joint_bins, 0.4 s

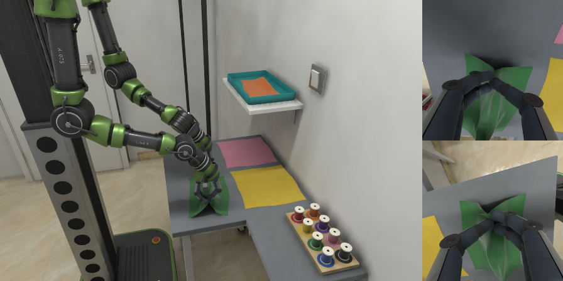R joints 4 -16 87 -7 -32 -170, 398 -248 72, -1 0 -100, -99 16 1, 0, tips 0 -7 143, 12 8 145, -12 8 145. L joints -45 4 68 -38 -47 -116, 417 -50 72, 0 0 -100, 100 -4 0, 0, tips 0 5 143, 12 -7 145, -12 -8 145. Torso joints 845. Base. Camera 263 -1042 777, 17 85 -50, 98 -21 -3

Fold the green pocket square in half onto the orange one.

127 124 155 134 106 120 0 128 128 128 128 128 128 128 128 128 129 120 160 137 104 115 0 128 128 128 128 128 128 128 128 128 128 128 128 128
